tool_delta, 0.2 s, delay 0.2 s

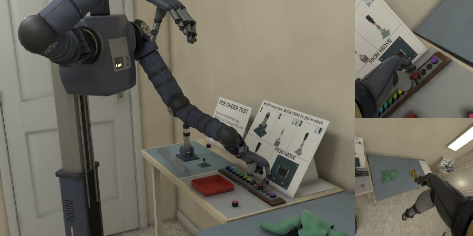R -18 101 1239, 0 100 0, 92 0 -39, 96, tips 15 -12 123, 21 106 124, 4 106 125, -13 107 122, -28 104 102. L 271 668 1550, 4 100 1, -98 4 -20, 12, tips 16 -36 123, 23 -64 125, 5 -62 124, -10 -43 56, -22 -42 51. Base. Camera 705, -1 25 97, 100 4 0

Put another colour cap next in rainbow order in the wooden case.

R500500500 L500500507500500500489t503476489i498515495m500511495r500500500l501501501 B500500500
